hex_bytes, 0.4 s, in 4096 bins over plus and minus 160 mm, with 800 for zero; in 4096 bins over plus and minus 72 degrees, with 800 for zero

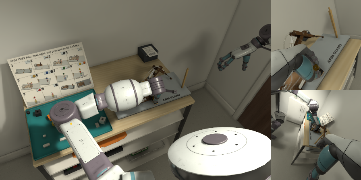R 605 793 903, -1 100 0, -100 -1 -1, 119, tips 21 -14 152, 30 130 154, 6 130 155. L 156 954 797, 1 100 -1, -2 -1 -100, 25, tips 22 -35 153, 33 -80 154, 9 -81 154. Base. Camera 1015, 3 75 67, 100 -4 0

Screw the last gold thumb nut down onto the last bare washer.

8008008008008008000008008008008008008008008008008097F27FD8047FEA0BFBB82D6A67807F48957CD7F38BD7BB800800800
